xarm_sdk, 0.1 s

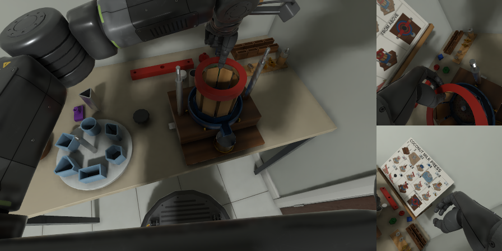R 589 -336 501, 21 15 -97, 79 56 26, 12, tips 14 33 124, 24 60 126, 6 61 125, -10 40 66, -21 39 60. L 483 -130 208, -12 5 -99, -96 23 13, 12, tips 16 -33 124, 24 -60 125, 6 -60 125, -10 -43 56, -22 -42 51. Base. Head -4 57. Camera 100 -8 559, 47 -4 -88, -8 -100 0
right.set_servo_cartesian([589.4, -335.6, 501.3, 165.1, -0.3, 125.4])
right.set_gripper_position(109)
right.move_thumb(14.5, 33.4, 124.4)
right.move_index(24.0, 60.3, 125.7)
right.move_middle(6.1, 61.0, 124.9)
right.move_ring(-9.7, 40.5, 66.1)
right.move_little(-21.1, 38.8, 59.8)
left.set_servo_cartesian([483.0, -129.7, 207.6, 172.5, 1.0, -103.4])
left.set_gripper_position(106)
left.move_thumb(15.8, -33.2, 124.3)
left.move_index(23.6, -60.4, 125.1)
left.move_middle(6.5, -60.0, 125.3)
left.move_ring(-10.0, -42.9, 55.9)
left.move_little(-21.8, -41.8, 51.2)
base.move(0.0, 0.0, 0.0)
head.move(-4.3, 57.3)

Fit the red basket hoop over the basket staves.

right.set_servo_cartesian([589.3, -335.6, 501.4, 165.1, -0.3, 125.4])
right.move_thumb(14.6, 33.2, 124.4)
right.move_middle(6.1, 61.1, 124.9)
right.move_little(-20.9, 38.8, 59.8)
left.set_servo_cartesian([483.0, -130.4, 205.3, 172.4, 1.3, -104.0])
left.set_gripper_position(0)
left.move_thumb(16.1, -43.7, 121.3)
left.move_index(22.7, -55.3, 123.5)
left.move_middle(6.1, -55.0, 123.4)
left.move_ring(-10.1, -43.2, 55.7)
left.move_little(-21.4, -41.8, 51.2)
base.move(-0.1, 0.1, 0.0)
